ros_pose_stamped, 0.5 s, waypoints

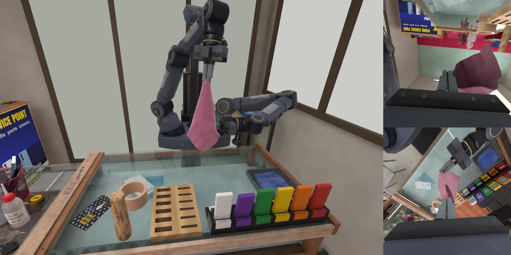R 475 0 1302, 14 -10 -98, 59 81 0, 2. L 435 9 1113, 0 -100 -1, 100 0 0, 2. Base. Camera 1122 -107 1405, -91 8 -40, 8 100 2
right_pose: {position: {x: 0.4750, y: -0.0001, z: 1.3017}, orientation: {x: 0.306, y: 0.948, z: -0.029, w: 0.082}}
right_gripper: {position: 0.0019}
left_pose: {position: {x: 0.4349, y: 0.0088, z: 1.1126}, orientation: {x: 0.504, y: 0.502, z: -0.496, w: 0.498}}
left_gripper: {position: 0.0019}
base: {forward: 0.0000, left: 0.0000, turn_left: 0.000}

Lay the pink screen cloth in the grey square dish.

right_pose: {position: {x: 0.4765, y: -0.0062, z: 1.2957}, orientation: {x: 0.429, y: 0.900, z: -0.034, w: 0.073}}
right_gripper: {position: 0.0044}
left_pose: {position: {x: 0.4430, y: 0.0483, z: 1.1326}, orientation: {x: 0.547, y: 0.548, z: -0.448, w: 0.447}}
left_gripper: {position: 0.0039}
base: {forward: 0.0001, left: -0.0006, turn_left: 0.000}
